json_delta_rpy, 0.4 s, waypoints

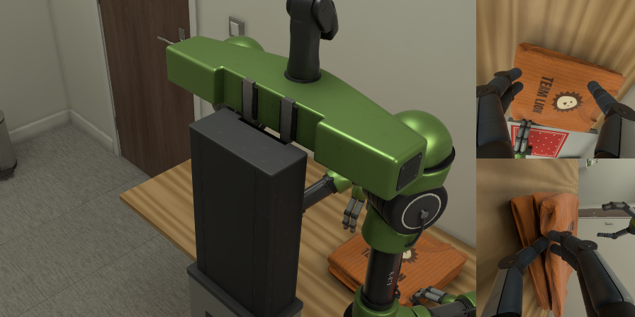R 390 -170 864, 3 94 -34, 1 34 94, 0, tips 0 -19 148, 12 -3 146, -12 -3 145. L 447 86 967, 0 1 -100, 99 14 0, 100, tips 0 59 146, 12 -58 147, -12 -58 146. Base. Camera -716 -625 2109, 56 60 -58, 73 -68 0

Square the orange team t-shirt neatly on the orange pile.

{"right": {"position": {"x": -6.9, "y": 0.1, "z": 0.4}, "rotation": {"roll": -0.2, "pitch": -0.1, "yaw": 0.0}, "thumb": {"thumb_x": 0.0, "thumb_y": 10.6, "thumb_z": -3.2}, "index": {"index_x": 0.0, "index_y": -7.6, "index_z": -4.0}, "middle": {"middle_x": 0.0, "middle_y": -6.1, "middle_z": -3.2}}, "left": {"position": {"x": -0.3, "y": -0.1, "z": -0.1}, "rotation": {"roll": -0.3, "pitch": -0.3, "yaw": -0.2}, "grip": 0.80, "thumb": {"thumb_x": 0.0, "thumb_y": 0.9, "thumb_z": -0.2}, "index": {"index_x": 0.0, "index_y": -0.4, "index_z": -0.1}, "middle": {"middle_x": 0.0, "middle_y": -0.5, "middle_z": 0.5}}}
